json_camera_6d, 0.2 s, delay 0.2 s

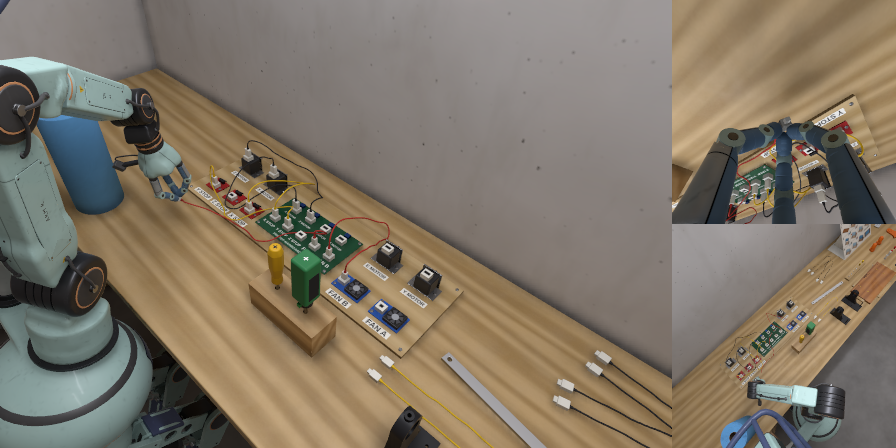R -393 -76 1114, 12 65 75, 35 -73 58, 2, tips 0 -11 145, 8 7 145, -4 2 143. Base. Camera 1679, 4 -73 -69
{"arm": {"position": [-0.393, -0.076, 1.114], "rotation": [-0.929, -0.193, 0.315, 0.349, -0.734, 0.583], "gripper": 0.002, "thumb": [0.000, -0.011, 0.145], "index": [0.008, 0.007, 0.145], "middle": [-0.004, 0.002, 0.143]}, "base": [0.000, 0.000, 0.000]}

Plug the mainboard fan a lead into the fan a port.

{"arm": {"position": [-0.399, -0.015, 1.150], "rotation": [-0.968, -0.086, 0.234, 0.231, -0.669, 0.707], "gripper": 0.000, "thumb": [0.000, -0.005, 0.142], "index": [0.000, 0.000, 0.140], "middle": [0.001, -0.001, 0.140]}, "base": [0.000, 0.000, 0.000]}
